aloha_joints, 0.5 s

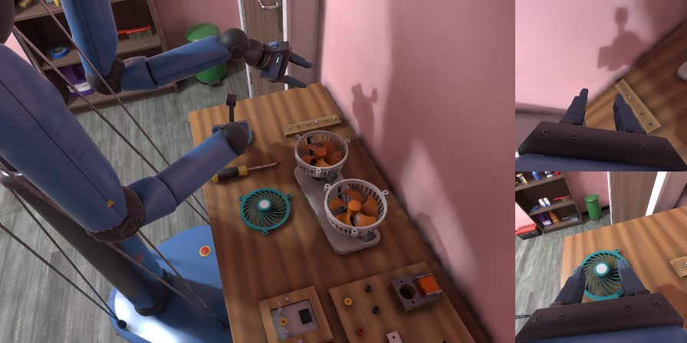R joints -48 -4 84 52 -49 110, 280 205 77, -6 82 -57, 100 7 -1, 59. L joints 6 -17 116 0 -46 128, 506 264 184, 80 9 -59, -39 -66 -64, 47. Torso joints 794. Base. Camera 335 -557 768, 1 64 -76, 99 -11 -8
[0.110, -0.296, 2.031, -0.007, -0.797, 2.238, 0.50, -0.840, -0.069, 1.471, 0.901, -0.854, 1.926, 0.62, 0.794, 0.000, 0.000, 0.000]

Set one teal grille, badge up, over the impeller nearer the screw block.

[0.110, -0.296, 2.031, -0.006, -0.797, 2.237, 0.50, -0.856, -0.061, 1.440, 0.933, -0.822, 1.888, 0.62, 0.794, 0.000, 0.000, 0.000]
